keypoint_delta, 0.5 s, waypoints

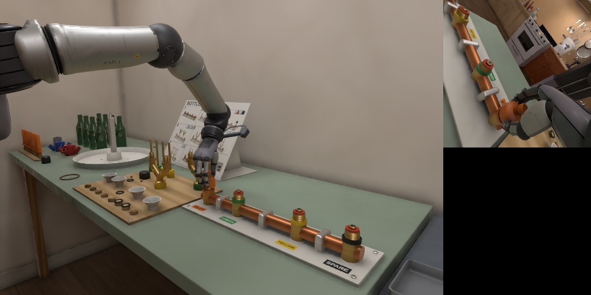R -40 252 779, 0 100 -1, -42 -1 -91, 30, tips 12 18 104, 21 60 105, 6 61 105, -8 36 47. Base. Camera 318, 0 20 98, 100 1 0

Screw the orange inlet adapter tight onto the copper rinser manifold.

R500501500513500456486500550t504527491i497484496m499485495r500500500 B500500500
